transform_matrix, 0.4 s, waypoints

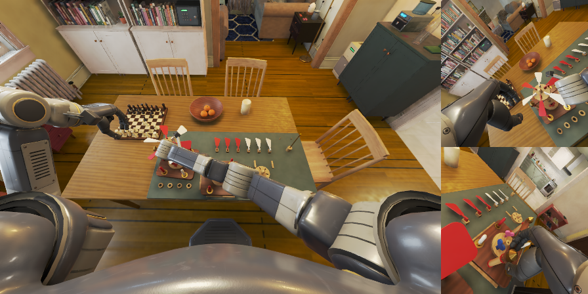R 415 88 189, -2 -4 -100, 16 -99 3, 33, tips 15 23 124, 24 71 125, 6 71 125, -10 41 63, -22 40 57. L 413 341 477, 0 0 -100, -99 17 0, 23, tips 15 -27 125, 24 -66 125, 6 -66 125, -10 -40 66, -21 -39 59. Base. Head 0 58. Camera 102 3 873, 53 0 -85, 0 -100 0
right matrix: 0.988 0.156 -0.018 0.415 0.156 -0.987 -0.036 0.088 -0.024 0.033 -0.999 0.189; gripper: 0.033; thumb: 0.015 0.023 0.124; index: 0.024 0.071 0.125; middle: 0.006 0.071 0.125; ring: -0.010 0.041 0.063; little: -0.022 0.040 0.057
left matrix: -0.170 -0.986 -0.004 0.413 -0.986 0.170 0.001 0.341 -0.001 0.004 -1.000 0.477; gripper: 0.023; thumb: 0.015 -0.027 0.125; index: 0.024 -0.066 0.125; middle: 0.006 -0.066 0.125; ring: -0.010 -0.040 0.066; little: -0.021 -0.039 0.059
base: 0.000 0.000 0.000
head: -0.001 1.012

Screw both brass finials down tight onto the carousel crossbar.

right matrix: 0.988 0.156 -0.018 0.414 0.156 -0.987 -0.036 0.089 -0.024 0.033 -0.999 0.222; thumb: 0.014 0.023 0.124; index: 0.024 0.070 0.125; ring: -0.010 0.041 0.066; little: -0.021 0.039 0.060
left matrix: -0.169 -0.986 -0.003 0.413 -0.986 0.169 0.002 0.341 -0.002 0.004 -1.000 0.477; gripper: 0.024; thumb: 0.015 -0.027 0.124; middle: 0.006 -0.065 0.125; little: -0.021 -0.039 0.060
